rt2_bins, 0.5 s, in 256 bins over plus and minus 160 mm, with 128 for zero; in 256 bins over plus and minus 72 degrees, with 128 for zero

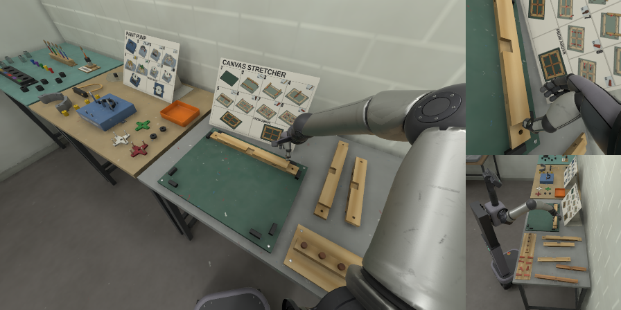R 553 -270 70, -15 -5 -99, 99 -7 -14, 55, tips 13 5 104, 18 73 105, 4 73 105, -10 73 102. Base. Head -8 49. Camera 128 -13 585, 65 -9 -76, -14 -99 0

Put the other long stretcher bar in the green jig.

0 87 35 127 131 118 186 80 128 128 128 128 128 128 128 128 128 128 128 128 128 128 128 128 128
